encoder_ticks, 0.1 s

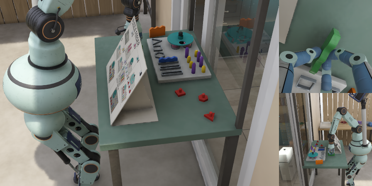R joints -31 31 119 -10 23 -49, 348 219 50, 1 0 -100, 3 100 0, 8, tips 0 -17 146, 8 6 144, -7 6 145. Torso joints 284. Base. Camera 219 -1295 978, 7 77 -63, 99 -12 -3
1699,2404,3404,1934,2313,1495,8,0,-17,146,8,6,144,-7,6,145,284,0,0,2048

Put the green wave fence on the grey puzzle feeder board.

1710,2398,3330,1954,2407,1468,0,0,-3,139,-2,-1,138,6,-3,136,284,0,0,2048
